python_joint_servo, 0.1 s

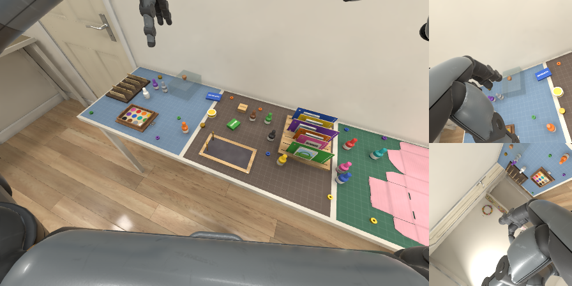R joints 34 81 -14 102 -23 44 -67, 564 -181 619, 29 76 59, 30 51 -81, 96, tips 17 -13 122, 29 106 123, 6 107 125, -13 40 67. L joints 74 71 -38 120 76 -97 61, 553 170 474, 0 0 -100, -100 0 0, 96, tips 17 13 122, 29 -106 123, 6 -107 125, -18 -107 121. Torso joints 699. Base. Head 4 56. Camera 121 5 641, 56 4 -83, 7 -100 0
right.servo_j([0.588, 1.409, -0.250, 1.773, -0.404, 0.773, -1.162])
right.gripper.move(0.096)
right.move_thumb(0.017, -0.013, 0.122)
right.move_index(0.029, 0.106, 0.123)
right.move_middle(0.006, 0.107, 0.125)
right.move_ring(-0.013, 0.040, 0.067)
left.servo_j([1.297, 1.241, -0.658, 2.096, 1.321, -1.689, 1.066])
left.gripper.move(0.096)
left.move_thumb(0.017, 0.013, 0.122)
left.move_index(0.029, -0.106, 0.123)
left.move_middle(0.006, -0.107, 0.125)
left.move_ring(-0.018, -0.107, 0.121)
torso.move(0.699)
base.move(0.000, 0.000, 0.000)
head.move(0.068, 0.977)

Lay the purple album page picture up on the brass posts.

right.servo_j([0.451, 1.387, -0.175, 1.778, -0.105, 0.602, -0.842])
left.servo_j([1.299, 1.240, -0.659, 2.095, 1.321, -1.690, 1.066])
